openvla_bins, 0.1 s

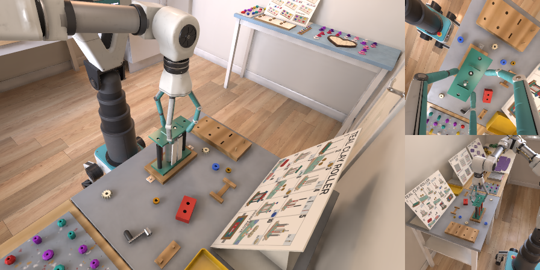R -82 -12 691, -10 72 68, 77 49 -41, 72, tips 0 -46 200, 34 22 200, -35 22 199. Base. Camera 637, 10 -72 -69

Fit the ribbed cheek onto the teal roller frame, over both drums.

128 129 129 128 128 128 99 128 128 128 128 128 128 128 128 128 128 128 128
